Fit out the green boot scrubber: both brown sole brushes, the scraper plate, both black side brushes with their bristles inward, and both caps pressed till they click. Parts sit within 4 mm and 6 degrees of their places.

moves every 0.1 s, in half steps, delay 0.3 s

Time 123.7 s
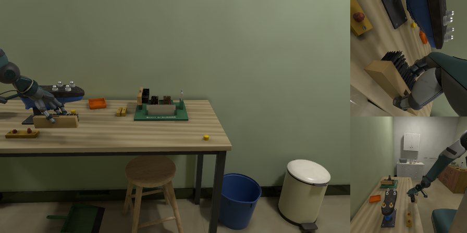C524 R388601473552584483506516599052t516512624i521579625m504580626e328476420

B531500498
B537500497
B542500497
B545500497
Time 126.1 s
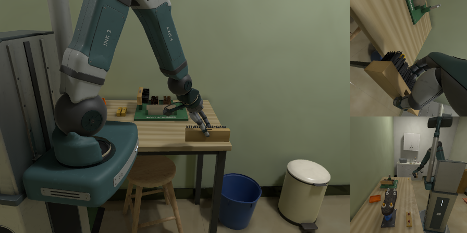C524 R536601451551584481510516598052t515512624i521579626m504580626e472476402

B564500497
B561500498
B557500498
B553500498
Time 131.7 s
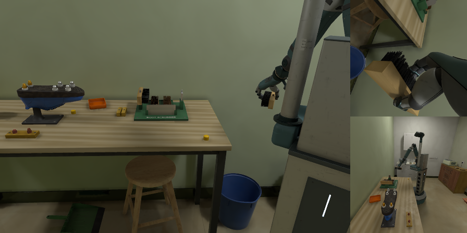C524 R616596543538583540414516549052t515512624i521579626m504580626e639475461

R396456518500482503500
R394462519501482502500
R392472519501482502500
R390482517498484501500
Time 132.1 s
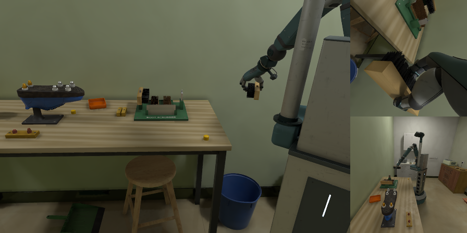C524 R597588547533584543409516538052t515512624i521579626m504580626e636475460

R387490520498484501500
R387496520501484502500
R389500519501486502500
R389502519501488502500
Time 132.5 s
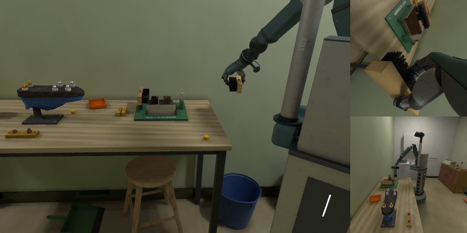C524 R575582552527584547405516527052t515512624i521579626m504580626e629478463

R388506521501488502500
R387508520501488502500
R389510519501490502500
R390512520501490502500
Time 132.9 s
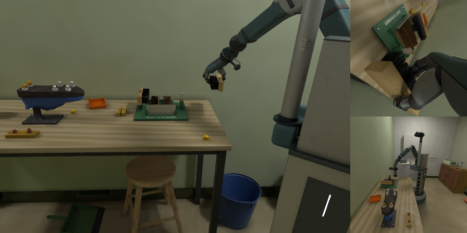C524 R551582557522584549403515517052t515512624i521579626m504580626e618485471

R393514521500490500500
R399514519500492500500
R418510514501494502500
R442506509501496502500
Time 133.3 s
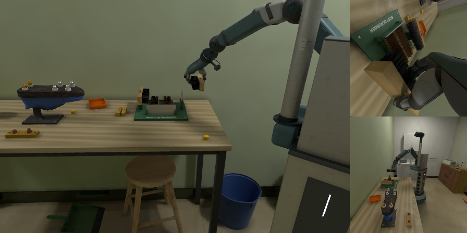C524 R528585562518584551402515509052t515512624i521579626m504580626e605496478

R471502504
R490500500
R499498498501500502500
hold
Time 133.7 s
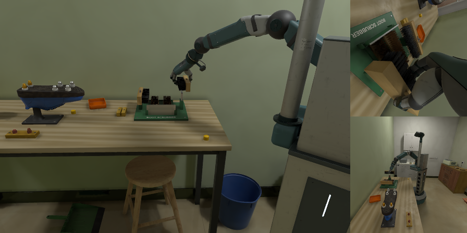C524 R512587564515585551401515505052t515512624i521579626m504580626e595510482

R499498498
R490496497501498502500
R482496496
R479498496501496502500
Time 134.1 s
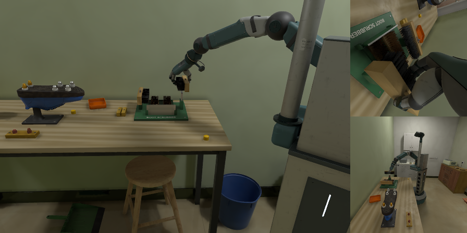C524 R512587564515585551401515505052t515512624i521579626m504580626e595511482

R482500496
R490498497
hold
hold
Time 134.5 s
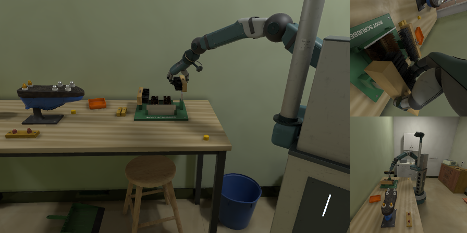C524 R508587564513584552401514503052t515512624i521579626m504580626e593512482

R500510500
R500522500
R502528499500498497500
R502526499
R500524500500500500500
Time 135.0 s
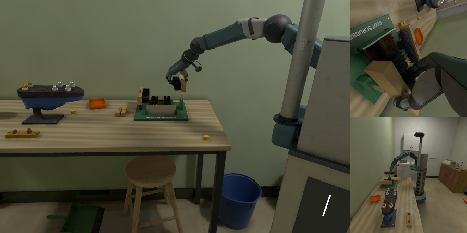C524 R507588564513584552401513503052t515512624i521579626m504580626e593514482

R500526500
R502534499
R500542500
R499540498
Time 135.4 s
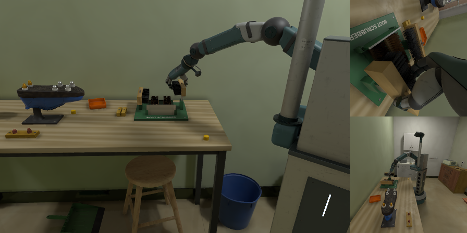C524 R507593564513584552401514502052t514512624i521579626m504580626e592516483

R499534498
R499522498
hold
hold
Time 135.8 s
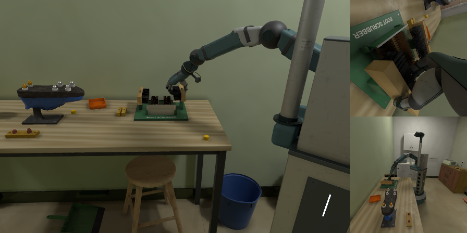C524 R507601564513584552401514502052t515512624i521579626m504580626e591519484

hold
Rt499513499i500492499m500495499
Rt500504500i500498500m500498500
Rt500499500i500501500m500501500
